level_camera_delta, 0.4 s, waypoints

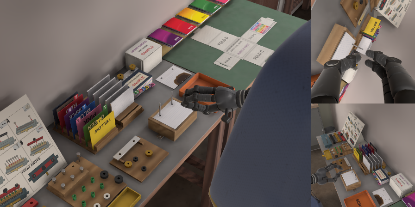R 120 1076 1186, -89 35 29, -41 -89 -19, 11, tips 0 -17 176, 15 16 178, -15 16 178. Base. Camera 2028, 0 67 74, 100 0 0

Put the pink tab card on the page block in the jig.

R437481499527450479500t500500500i500500500m500500500 B500500500
